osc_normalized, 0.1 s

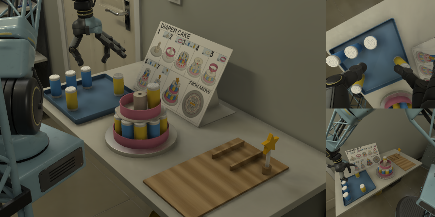R 733 380 153, 4 -5 -100, 69 -72 7, 69, tips 0 -48 176, 30 125 156, 0 45 178, -30 124 157. Base. Camera -499 -827 839, 72 51 -47, 57 -82 0

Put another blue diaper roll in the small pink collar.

[0.032, 0.094, -0.018, 0.000, -0.003, -0.050, 0.08, 0.000, 0.000, 0.000, 0.000, 0.000, 0.000, 0.000, 0.000, 0.000, 0.000, 0.000, 0.000, 0.000, 0.000, 0.000]
